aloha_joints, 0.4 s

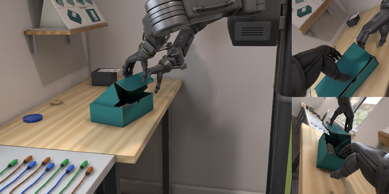R joints 68 46 -113 115 -28 -24 103, 440 -22 862, 22 40 -89, 60 66 45, 60, tips 12 3 105, 18 76 106, 3 75 105, -11 76 102, -23 78 91. L joints 83 53 -107 128 29 -52 70, 459 102 937, 11 -6 -99, -87 48 -13, 60, tips 13 -3 105, 18 -76 105, 3 -75 106, -11 -76 102, -23 -77 91. Torso joints 756. Base. Camera 110 1321 1221, 24 -93 -28, -97 -24 -3
[1.455, 0.922, -1.872, 2.242, 0.513, -0.902, 1.220, 0.75, 0.013, -0.003, 0.105, 0.018, -0.076, 0.105, 0.003, -0.075, 0.106, -0.011, -0.076, 0.102, -0.023, -0.077, 0.091, 1.189, 0.797, -1.973, 2.001, -0.492, -0.424, 1.793, 0.75, 0.012, 0.003, 0.105, 0.018, 0.076, 0.106, 0.003, 0.075, 0.105, -0.011, 0.076, 0.102, -0.023, 0.078, 0.091, 0.756, 0.000, 0.000, 0.000]

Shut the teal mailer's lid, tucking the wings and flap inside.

[1.455, 0.925, -1.873, 2.242, 0.513, -0.899, 1.218, 0.73, 0.012, -0.003, 0.105, 0.018, -0.075, 0.105, 0.003, -0.075, 0.106, -0.011, -0.076, 0.102, -0.023, -0.078, 0.091, 1.195, 0.795, -1.973, 1.999, -0.486, -0.421, 1.792, 0.74, 0.013, 0.003, 0.105, 0.018, 0.075, 0.106, 0.003, 0.076, 0.105, -0.011, 0.076, 0.102, -0.023, 0.078, 0.091, 0.756, 0.000, 0.000, 0.000]
